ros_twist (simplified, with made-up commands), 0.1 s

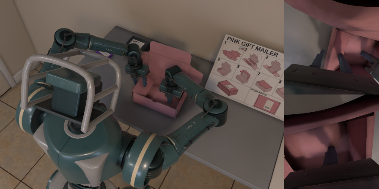R 507 -134 875, 0 0 -100, 1 -100 0, 0. L 503 35 929, 1 -15 -99, 1 -99 15, 46. Base. Camera -262 -360 1964, 54 27 -80, 45 -90 0

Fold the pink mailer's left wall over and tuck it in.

right_twist: {linear: {x: 0.000, y: 0.000, z: 0.000}, angular: {x: 0.00, y: 0.00, z: 0.00}}
right_gripper: {position: 0.000}
left_twist: {linear: {x: 0.011, y: -0.007, z: -0.076}, angular: {x: 0.42, y: -0.48, z: 0.04}}
left_gripper: {position: 0.045}
cmd_vel: {linear: {x: 0.000, y: 0.000}, angular: {z: 0.00}}
